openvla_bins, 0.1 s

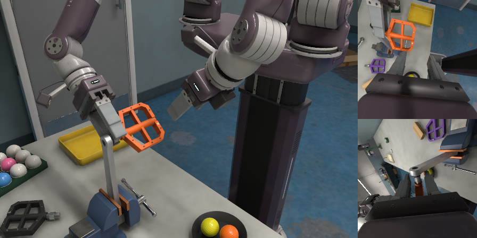R -132 36 645, 53 83 -15, -46 43 77, 37. L 15 -25 636, -46 42 78, 72 -35 60, 55. Base. Camera 614, 1 -86 -51

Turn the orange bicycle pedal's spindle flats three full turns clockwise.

129 127 129 148 129 139 100 128 128 128 128 128 128 150 128 128 128
